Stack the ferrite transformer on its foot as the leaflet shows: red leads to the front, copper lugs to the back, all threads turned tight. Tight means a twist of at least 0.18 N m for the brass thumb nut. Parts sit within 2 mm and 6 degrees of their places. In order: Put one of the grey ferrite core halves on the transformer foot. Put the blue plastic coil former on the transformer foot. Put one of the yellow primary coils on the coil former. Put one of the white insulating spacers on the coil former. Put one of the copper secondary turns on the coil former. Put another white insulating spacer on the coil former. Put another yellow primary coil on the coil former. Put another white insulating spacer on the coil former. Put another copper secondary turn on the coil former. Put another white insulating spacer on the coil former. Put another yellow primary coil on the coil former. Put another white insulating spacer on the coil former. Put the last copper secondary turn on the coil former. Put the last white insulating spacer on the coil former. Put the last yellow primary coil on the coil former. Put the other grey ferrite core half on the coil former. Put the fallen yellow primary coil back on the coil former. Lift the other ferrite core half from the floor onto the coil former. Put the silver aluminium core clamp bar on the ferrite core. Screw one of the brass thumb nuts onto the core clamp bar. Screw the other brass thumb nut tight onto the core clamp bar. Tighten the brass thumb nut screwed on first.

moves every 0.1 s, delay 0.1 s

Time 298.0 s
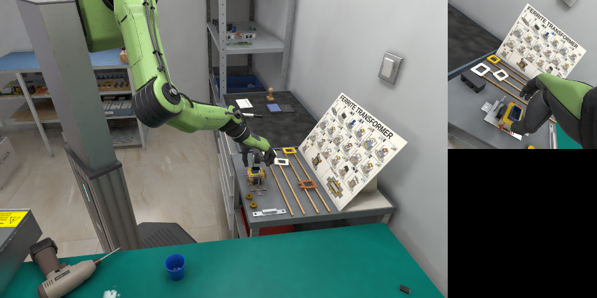C533 R523644451502600502599497512061t515509624i524584626m506585626r490540566e457562395

hold
Ri500501500
Rt500497500i499504500m500495498
Rt500491501i497510501m499481489
Rt500485500i494516500m499463470
Rt500483499i493515498m500466456
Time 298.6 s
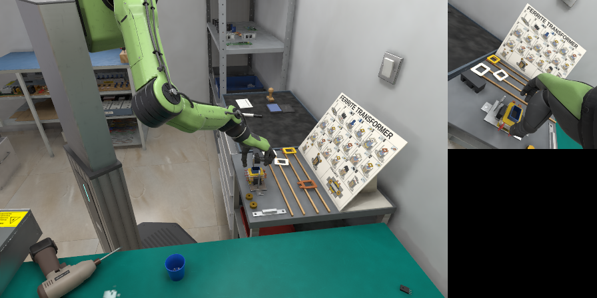C533 R523644451502600502599498512065t515499625i520596626m505562612r490540566e457562395

Rt500488498i495509497m501481463
hold
Rm500499493
Rm500500498
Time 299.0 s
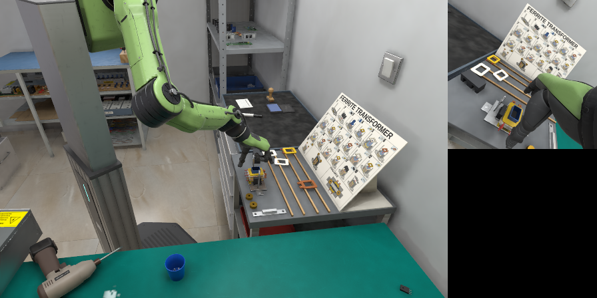C533 R523644451502600502599497512070t515488623i516601625m506543575r490540566e457562395

Rt500504501i499497500
Rt500512501i499489500
Rt500514501
Rt500512498i500494498
Rt500510493i500492488
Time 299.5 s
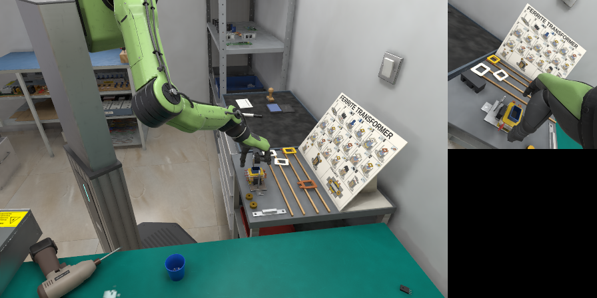C533 R523644451502600502599497512054t515498624i515590626m506544574r490540566e457562395

Rt501513484i501489482
Rt502511492i501494496
Rt500510497i501493499m500500497r500501498
Rt499501495i500499495m501500500r500501500
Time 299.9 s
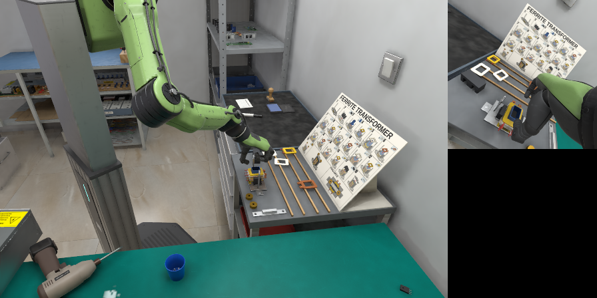C533 R523644451502600502599497512032t516514612i515579612m506544574r490540566e457562395

Rt499503497i500495496m500500499r500500499
Rt500509497i501492497m500500497r500500498
Rt500497501i500502500m500500501r500500501
Rt500502500i500498497m500499500r499500500
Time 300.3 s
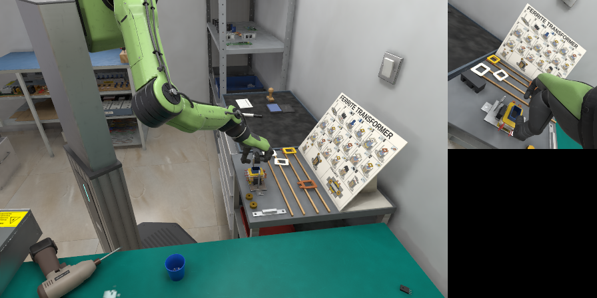C533 R523644451502600502599497512020t515522610i516571611m506544571r490541564e457562395

Rt500493497i499507497m500500503r500500502
Ri500504498
hold
hold
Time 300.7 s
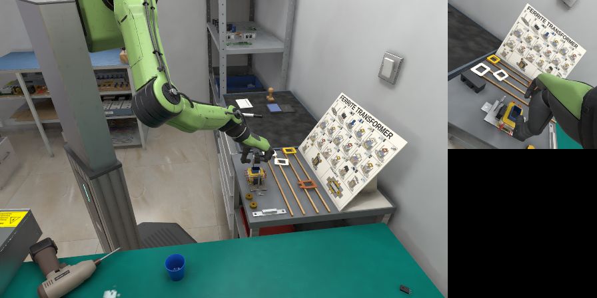C533 R523644451502600502599497512030t516516607i516578608m506543574r490541566e457562395

hold
R499499498500503501500
R499498494500507501500
R499498492501510502500
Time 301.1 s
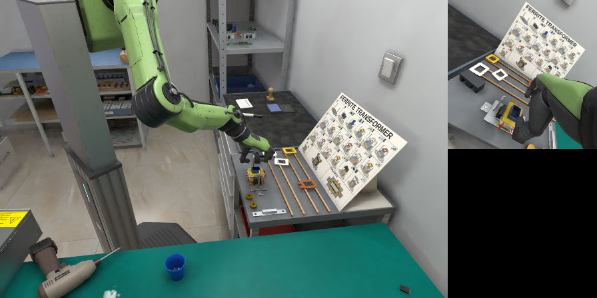C533 R523643450501600502600498507031t516515607i516578608m506543574r490541566e457561394

R498498491501512502500
R498498491501514502500
R498498491501515501500
R498498490501517501500
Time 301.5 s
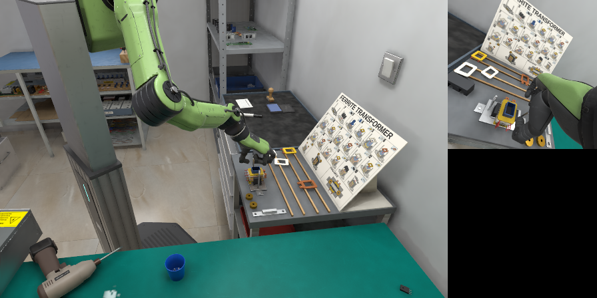C533 R522643446500600504599501487031t516515607i516578608m506543574r490541566e457560394

R498498489501519501500
R497497489502522500500
R497497489502524500500
R497498489501525499500
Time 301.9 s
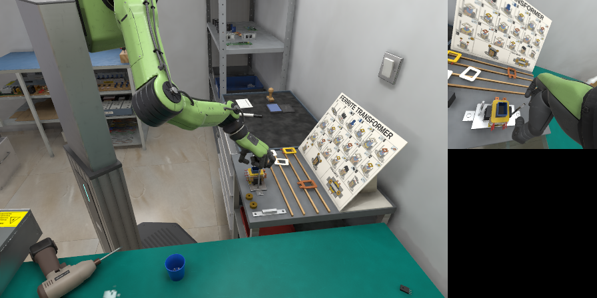C533 R521642441501600507590502456031t516515607i516578608m506543574r490541566e457561395

R497498488501525498500
R497497488500524498500
R497497488500523497500
R497497488500521497500
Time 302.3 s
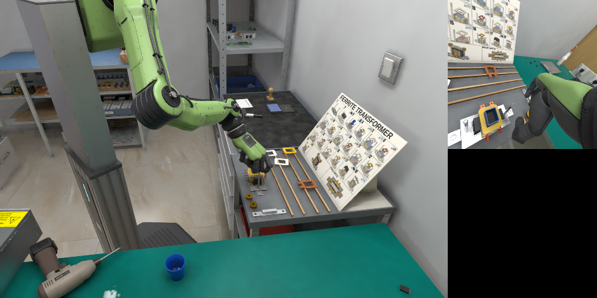C533 R520641436507600507568500427031t516515607i516578608m506543574r490541566e456565397

R497497488499519497500
R497497489499515497500
R497498490499512497500
hold
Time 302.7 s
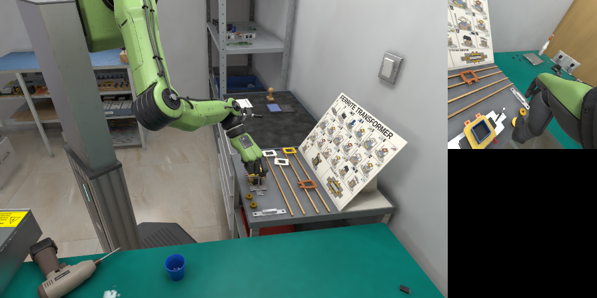C533 R519640431513599503549496413031t516515607i516578608m506543574r490541566e456566398

hold
R500499500
hold
R500500500 B500500501
B500500509
B500500524
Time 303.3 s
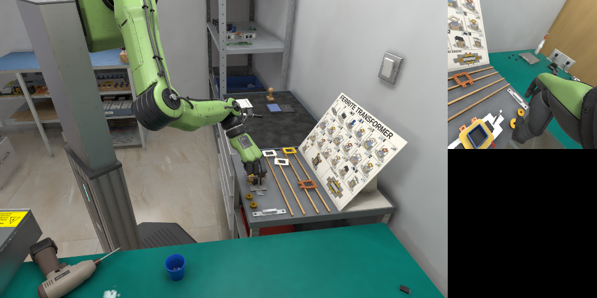C533 R519640431513599503548496412031t516515607i516578608m506543574r490541566e456566398

B500500540
R501499502 B500500553
B500500563
R500500502 B500500569
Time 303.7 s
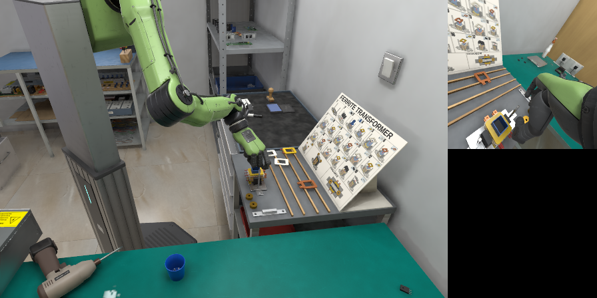C533 R524639447513599505559496419031t516515607i516578608m506543574r490541566e468566409

B500500569
B500500566
B500500558
B500500547
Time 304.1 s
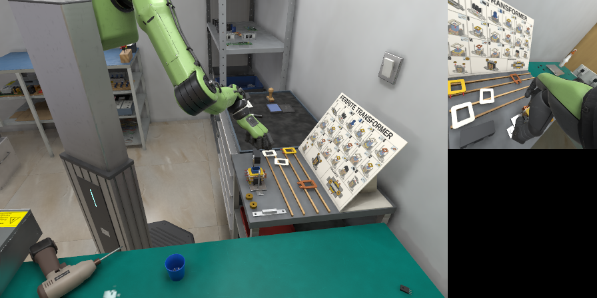C533 R527640475512599507574496433031t516515607i516578608m506543574r490541566e480566425

B500500532
R500500499 B500500516
R500500498 B506500504
B519500499
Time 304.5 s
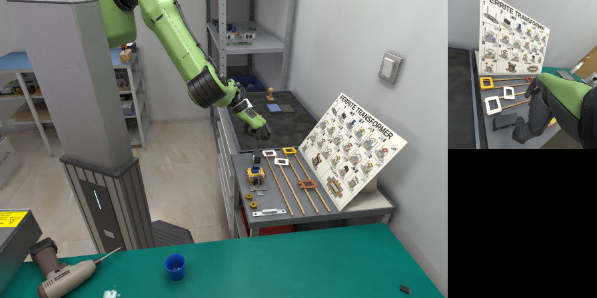C533 R527640486511599508579496439031t516515607i516578608m506543574r490541566e483566431

R500500501 B535500499
B547500500
R502501506499501500500 B552500500
B549500500
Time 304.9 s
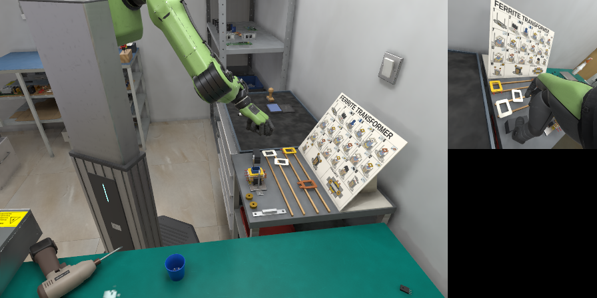C533 R533639500511599508579496439031t516515607i516578608m506543574r490541566e490566448

B539500500
B524500500
B509500497
B500500486
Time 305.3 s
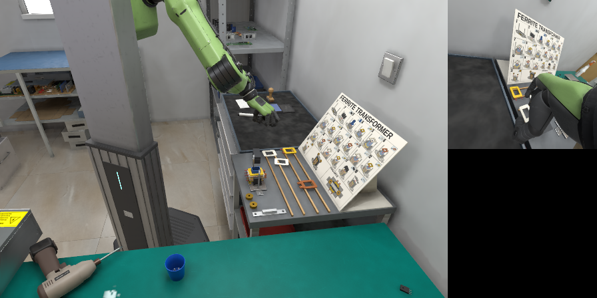C533 R539640514511599507579496438031t516515607i516578608m506543574r490541566e495566458

B498500469
R499500498 B499500452
B500500441
B500500436
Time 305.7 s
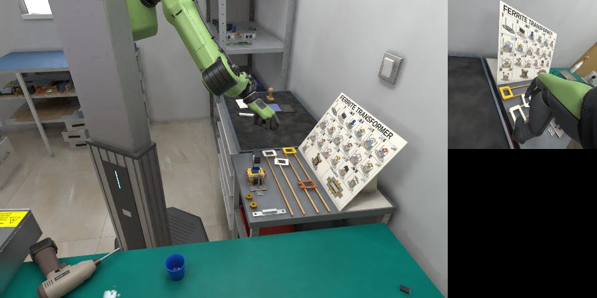C533 R538640498512599506572496430031t516515607i516578608m506543574r490541566e488566447

R500500500 B500500438
B500500446
B500500460
B500500478
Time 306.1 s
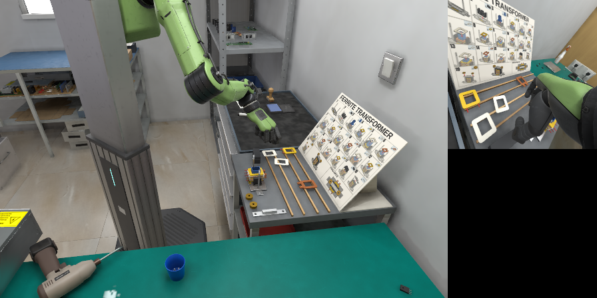C533 R535640475513599505559496419031t516515607i516578608m506543574r490541566e477566434

R501500502
hold
hold
hold
